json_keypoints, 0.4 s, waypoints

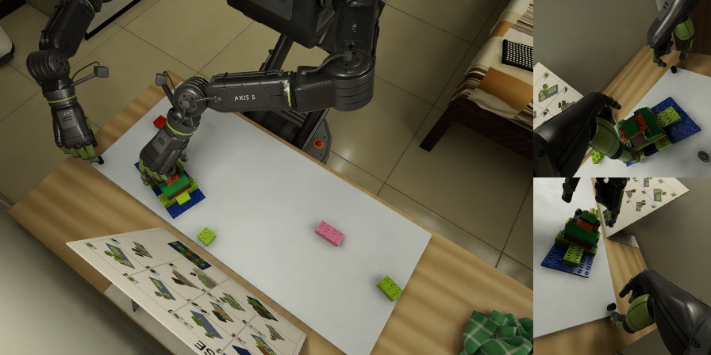R 644 -140 62, 0 0 -100, 61 79 0, 19, tips 15 23 124, 15 70 126, 6 44 74, -10 40 66, -22 39 59. L 590 64 107, 0 1 -100, -96 26 0, 60, tips 15 4 125, 15 -99 125, 6 -44 74, -10 -40 66, -22 -39 59. Base. Camera 808 480 877, -39 -25 -89, -58 81 3
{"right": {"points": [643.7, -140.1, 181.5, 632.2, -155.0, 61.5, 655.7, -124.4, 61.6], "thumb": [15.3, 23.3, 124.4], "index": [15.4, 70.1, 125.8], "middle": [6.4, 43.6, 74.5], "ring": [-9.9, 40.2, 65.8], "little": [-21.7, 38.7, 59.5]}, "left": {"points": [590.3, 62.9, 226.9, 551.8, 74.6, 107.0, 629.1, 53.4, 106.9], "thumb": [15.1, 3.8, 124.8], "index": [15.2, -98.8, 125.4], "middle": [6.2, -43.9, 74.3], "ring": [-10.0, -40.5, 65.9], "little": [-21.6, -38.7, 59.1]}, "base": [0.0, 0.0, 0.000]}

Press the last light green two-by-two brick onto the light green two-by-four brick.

{"right": {"points": [643.7, -139.1, 181.6, 632.3, -154.1, 61.5, 655.7, -123.7, 61.6], "thumb": [15.2, 23.4, 124.3], "index": [15.3, 70.1, 125.8], "middle": [5.5, 43.7, 74.2], "ring": [-9.9, 40.2, 65.9], "little": [-21.4, 38.7, 59.6]}, "left": {"points": [635.0, 195.4, 191.9, 607.4, 198.9, 71.9, 662.6, 193.8, 71.9], "thumb": [15.2, -11.9, 125.0], "index": [15.3, -78.9, 125.7], "middle": [6.3, -43.9, 74.4], "ring": [-10.2, -40.2, 65.4], "little": [-20.8, -38.8, 58.6]}}
